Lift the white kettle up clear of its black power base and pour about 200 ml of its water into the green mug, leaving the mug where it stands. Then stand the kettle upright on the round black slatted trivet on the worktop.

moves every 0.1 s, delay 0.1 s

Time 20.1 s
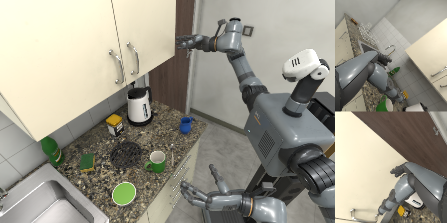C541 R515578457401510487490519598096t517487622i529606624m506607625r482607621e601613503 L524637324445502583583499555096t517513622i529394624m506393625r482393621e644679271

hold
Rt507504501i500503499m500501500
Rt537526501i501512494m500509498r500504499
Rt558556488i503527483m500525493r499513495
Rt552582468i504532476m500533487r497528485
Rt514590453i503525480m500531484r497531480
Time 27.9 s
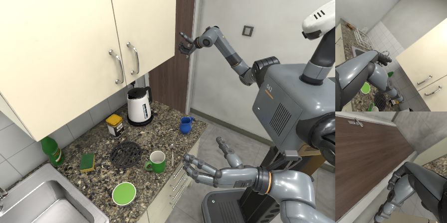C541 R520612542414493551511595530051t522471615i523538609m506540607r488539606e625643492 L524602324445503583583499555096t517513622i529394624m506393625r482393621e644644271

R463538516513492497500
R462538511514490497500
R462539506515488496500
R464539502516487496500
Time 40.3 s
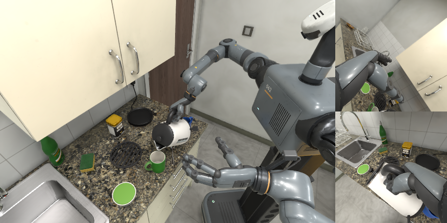C541 R512662411499575434411529534000t538561603i525541563m506540564r487538559e587603504 L523602324445503583583499555096t517513622i529394624m506393625r482393621e644644271

Rt500502499i501507494
Rr500502499
R501496499503500500500m500505498
R500496498505500499500t499503499
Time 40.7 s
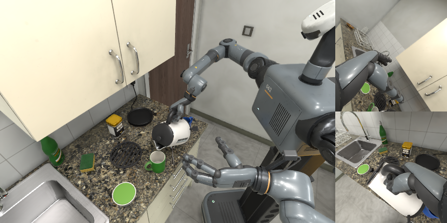C541 R512662411499575434411529534000t538561603i525541564m506540565r487538559e587603504 L523602324445503583583499555096t517513622i529394624m506393625r482393621e644644271

R499496497507500497500
R499496496509500496500
R499497495510500496500r500501498
R499497494511500495500i501507494
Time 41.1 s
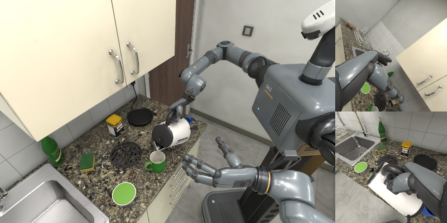C541 R511662409502580439412530537000t538562603i525541564m506540565r487538560e583606502 L523602324445503583583499555096t517513622i529394624m506393625r482393621e644644271

R498495494510500495500
R498493494509500496500
R499493495509500497500
R499493496508500497500
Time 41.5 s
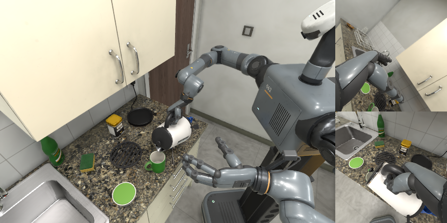C541 R510662407509586449414532540000t538562603i525541564m506540565r487538560e574610498 L523602324445503583583499556096t517513622i529394624m506393625r482393621e644644271

R499493497507500497500
R499494497506500497500
R499494497505500498500
R500494498505500499500
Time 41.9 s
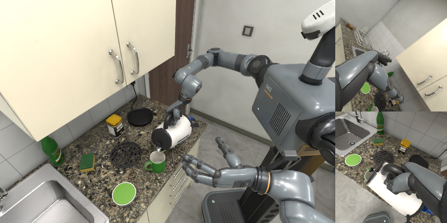C541 R509661405513589456416533543000t538562603i525541564m506540565r487538560e568612494 L523602324445503583583499555096t517513622i529394624m506393625r482393621e644644271

R500495499505500499500i501507495r500501497
R500495499504500499500
hold
hold
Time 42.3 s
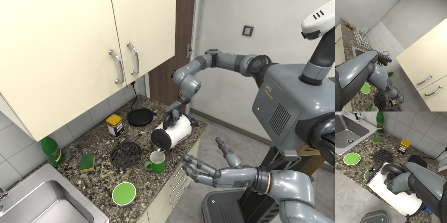C541 R509660404514590459417533544000t538562603i525541564m506540565r487538560e565612492 L523602324445503583583499555096t517513622i529394624m506393625r482393621e644644271

hold
hold
hold
hold
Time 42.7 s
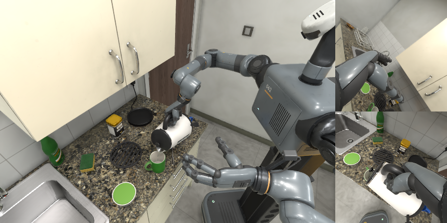C541 R509660405515590459417534544000t538562603i525541564m506540565r487538560e565612492 L523602324445503583583499555096t517513622i529394624m506393625r482393621e644644271

hold
hold
hold
R501495499503500500500
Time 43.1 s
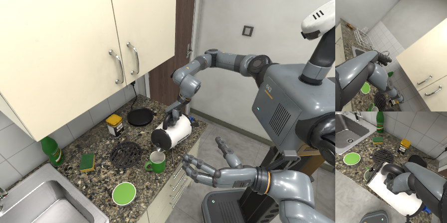C541 R509660405515590459417533544000t538562603i525541564m506540565r487538560e565612492 L523602324445503583583499555096t517513622i529394624m506393625r482393621e644644271

R500494498504500499500
R499494497505500499500
R499494497505500499500
R499495498504500498500
